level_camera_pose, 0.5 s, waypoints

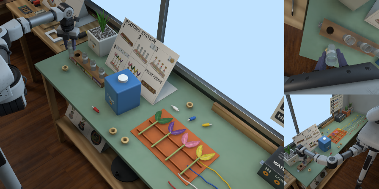R -335 1018 1306, 0 100 -2, 98 -1 -20, 31. Base. Camera 1156, 4 72 69, 100 -6 0
R416755576500600498598499480031 B500500500

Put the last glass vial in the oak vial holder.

R421755591500600500599500485000
